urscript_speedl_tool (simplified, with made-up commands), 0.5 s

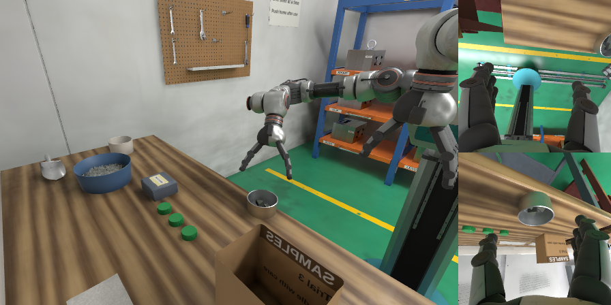R 120 365 667, -18 79 -59, 95 -2 -32, 126, tips 0 -75 145, 23 74 147, 0 74 147, -23 74 147. L 360 219 436, 0 100 0, -68 0 73, 126, tips 0 76 145, 23 -74 147, 0 -74 147, -23 -74 147. Base. Camera 481, 0 42 91, 100 -1 0

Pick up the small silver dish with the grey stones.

right: speedl(in_tool([-0.009, 0.009, 0.026, 0.00, -0.04, -0.04]), a=5)
right: rq_move(0)
right: set_thumb([0.000, 0.000, 0.000])
right: set_index([0.000, 0.000, 0.000])
right: set_middle([0.000, 0.000, 0.000])
right: set_ring([0.000, 0.000, 0.000])
left: speedl(in_tool([0.000, 0.000, 0.000, 0.00, 0.00, 0.00]), a=5)
left: rq_move(0)
left: set_thumb([0.000, 0.000, 0.000])
left: set_index([0.000, 0.000, 0.000])
left: set_middle([0.000, 0.000, 0.000])
left: set_ring([0.000, 0.000, 0.000])
set_base([0.000, 0.000, 0.000])
